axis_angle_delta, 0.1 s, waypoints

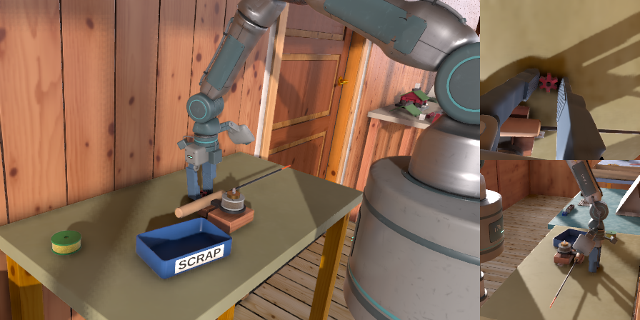R 618 -75 13, -2 -12 -99, -9 -99 12, 37. Camera 1 755 466, 50 -80 -32, -82 -56 11

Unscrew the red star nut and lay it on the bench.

position: 0.1 0.5 1.8; rotation: -0.96 0.27 0.10 0.9; gripper: 4.0
